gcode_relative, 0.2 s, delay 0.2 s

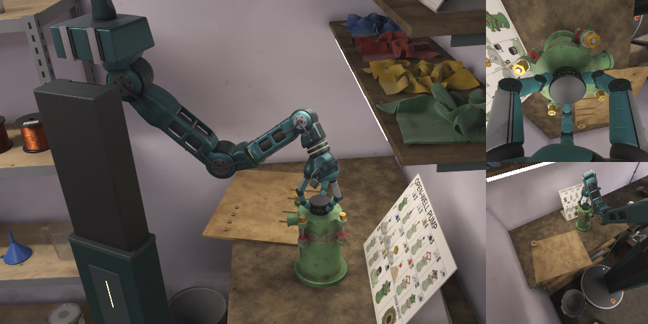R 209 -497 244, 2 7 -100, 36 93 7, 52, tips 0 -34 150, 30 17 152, -30 17 151. Base. Camera -928 -947 1041, 75 46 -47, 48 -87 -8

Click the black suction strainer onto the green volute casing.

G91 G1 X0.1 Y0.0 Z-1.0 A0.0 B0.0 C0.0 S54.2
M100 (thumb) 0.0 -12.1 3.7
M100 (index) 13.6 7.6 6.1
M100 (middle) -15.0 7.8 6.4
